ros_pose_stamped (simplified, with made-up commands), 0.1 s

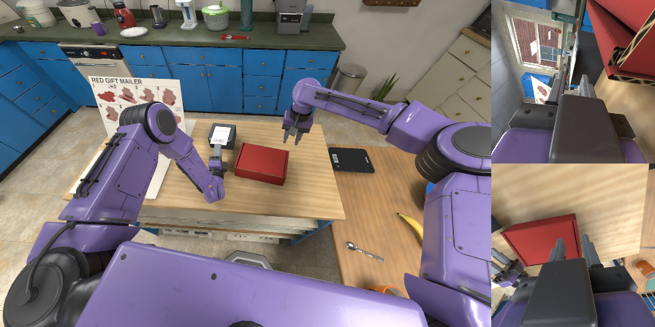R 590 -89 165, 3 -1 -100, -6 -100 0, 35. L 563 216 73, 98 17 0, 0 0 -100, 30. Base. Head 10 56. Camera 120 13 654, 55 10 -83, 17 -98 0
right_pose: {position: {x: 0.5896, y: -0.0889, z: 0.1651}, orientation: {x: 0.999, y: -0.031, z: 0.014, w: 0.002}}
right_gripper: {position: 0.0346}
left_pose: {position: {x: 0.5630, y: 0.2162, z: 0.0732}, orientation: {x: -0.540, y: 0.455, z: -0.454, w: 0.544}}
left_gripper: {position: 0.0303}
base: {forward: 0.0000, left: 0.0000, turn_left: 0.000}
head: {pan: 0.175, tilt: 0.976}

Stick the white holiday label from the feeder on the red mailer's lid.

right_pose: {position: {x: 0.5898, y: -0.0891, z: 0.1650}, orientation: {x: 0.999, y: -0.031, z: 0.014, w: 0.002}}
left_pose: {position: {x: 0.5868, y: 0.2203, z: 0.0740}, orientation: {x: -0.540, y: 0.455, z: -0.454, w: 0.544}}
base: {forward: -0.0001, left: 0.0000, turn_left: 0.000}
